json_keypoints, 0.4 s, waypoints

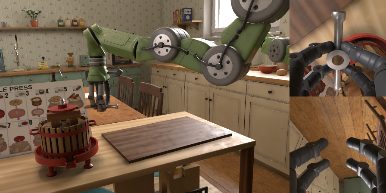R 548 -467 281, 36 -20 -91, 50 86 0, 26, tips 19 -21 146, 18 21 146, -18 21 147, -18 -21 146. L 607 348 196, 0 1 -100, -68 74 0, 7, tips 20 11 145, 18 -12 145, -18 -11 145, -18 11 145. Base. Camera -209 774 413, 77 -60 -21, -62 -78 -4
{"right": {"points": [505.2, -441.9, 389.9, 536.8, -486.3, 280.6, 559.8, -446.7, 280.7], "thumb": [18.7, -20.9, 146.4], "index": [18.4, 20.9, 146.4], "middle": [-18.4, 20.9, 146.6], "ring": [-18.4, -21.0, 146.5]}, "left": {"points": [607.2, 346.9, 316.4, 598.2, 357.4, 196.5, 616.3, 337.6, 196.4], "thumb": [19.6, 10.8, 145.0], "index": [18.4, -12.0, 145.4], "middle": [-18.4, -10.6, 145.5], "ring": [-18.4, 11.1, 145.3]}, "base": [0.0, 0.0, 0.000]}

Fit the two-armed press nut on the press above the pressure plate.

{"right": {"points": [505.1, -441.8, 390.0, 536.6, -486.3, 280.7, 559.8, -446.5, 280.9], "thumb": [18.7, -20.7, 147.1], "index": [18.4, 21.6, 147.1], "middle": [-18.4, 20.7, 146.6], "ring": [-18.4, -21.1, 146.4]}, "left": {"points": [615.6, 399.4, 370.4, 606.5, 403.9, 250.4, 625.1, 396.6, 250.4], "thumb": [17.8, -13.6, 130.5], "index": [19.4, 25.0, 121.4], "middle": [-17.4, 25.4, 122.5], "ring": [-17.4, -24.9, 122.3]}}
